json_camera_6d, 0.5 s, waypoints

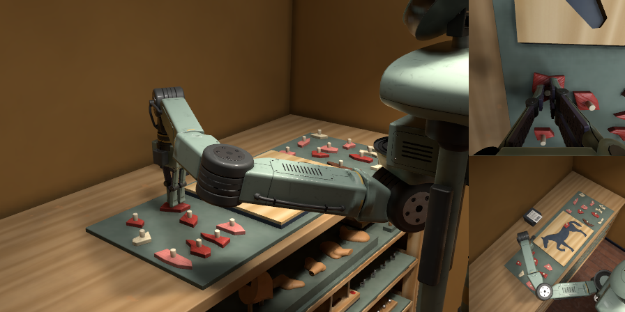R -151 103 1397, 1 94 34, 78 20 -60, 9. Base. Camera 617, 0 -94 -34
{"arm": {"position": [-0.151, 0.103, 1.397], "rotation": [0.630, -0.273, 0.727, 0.776, 0.204, -0.597], "gripper": 0.009}, "base": [0.000, 0.000, 0.000]}

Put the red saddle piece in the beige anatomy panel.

{"arm": {"position": [-0.147, 0.062, 1.386], "rotation": [0.610, -0.275, 0.743, 0.792, 0.200, -0.577], "gripper": 0.000}, "base": [0.000, 0.000, 0.000]}
